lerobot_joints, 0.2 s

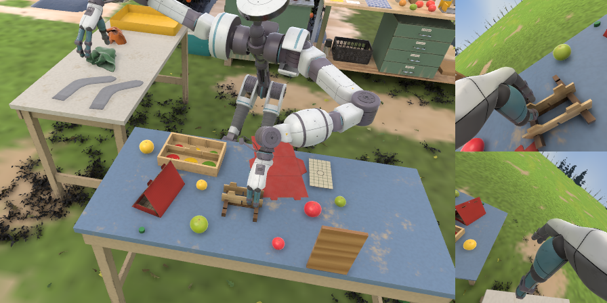R joints 33 107 21 100 101 -72 16, 643 -559 419, 0 0 -100, 100 0 0, 119, tips 21 -14 152, 30 130 154, 6 130 155. L joints 118 52 -92 101 52 -70 70, 840 263 58, 0 0 -100, -98 -22 0, 20, tips 22 -38 153, 30 -78 155, 6 -78 154. Torso joints 364. Base. Camera 1735 455 1074, -71 -25 -65, -38 92 6
{"right_j1.pos": 32.8, "right_j2.pos": 107.1, "right_j3.pos": 20.7, "right_j4.pos": 100.0, "right_j5.pos": 101.3, "right_j6.pos": -71.6, "right_j7.pos": 16.4, "right_grip.pos": 100, "right_thumb_x.pos": 21.3, "right_thumb_y.pos": -13.6, "right_thumb_z.pos": 151.9, "right_index_x.pos": 30.0, "right_index_y.pos": 129.6, "right_index_z.pos": 153.6, "right_middle_x.pos": 5.7, "right_middle_y.pos": 130.3, "right_middle_z.pos": 154.5, "left_j1.pos": 117.7, "left_j2.pos": 51.9, "left_j3.pos": -92.1, "left_j4.pos": 100.7, "left_j5.pos": 51.9, "left_j6.pos": -69.6, "left_j7.pos": 69.6, "left_grip.pos": 17, "left_thumb_x.pos": 21.5, "left_thumb_y.pos": -38.1, "left_thumb_z.pos": 153.1, "left_index_x.pos": 29.5, "left_index_y.pos": -78.2, "left_index_z.pos": 154.8, "left_middle_x.pos": 5.8, "left_middle_y.pos": -78.3, "left_middle_z.pos": 154.5, "t1.pos": 364.2, "forward.pos": 0.0, "left.pos": 0.0, "turn_left.pos": 0.0}

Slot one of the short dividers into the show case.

{"right_j1.pos": 32.8, "right_j2.pos": 107.1, "right_j3.pos": 20.7, "right_j4.pos": 100.0, "right_j5.pos": 101.3, "right_j6.pos": -71.5, "right_j7.pos": 16.4, "right_grip.pos": 100, "right_thumb_x.pos": 21.2, "right_thumb_y.pos": -13.5, "right_thumb_z.pos": 151.9, "right_index_x.pos": 30.0, "right_index_y.pos": 129.5, "right_index_z.pos": 153.6, "right_middle_x.pos": 5.7, "right_middle_y.pos": 130.2, "right_middle_z.pos": 154.5, "left_j1.pos": 117.7, "left_j2.pos": 51.9, "left_j3.pos": -92.1, "left_j4.pos": 100.7, "left_j5.pos": 51.8, "left_j6.pos": -69.6, "left_j7.pos": 69.7, "left_grip.pos": 15, "left_thumb_x.pos": 21.6, "left_thumb_y.pos": -39.6, "left_thumb_z.pos": 153.1, "left_index_x.pos": 29.5, "left_index_y.pos": -76.2, "left_index_z.pos": 154.8, "left_middle_x.pos": 5.8, "left_middle_y.pos": -76.8, "left_middle_z.pos": 154.4, "t1.pos": 364.2, "forward.pos": 0.0, "left.pos": 0.0, "turn_left.pos": 0.0}
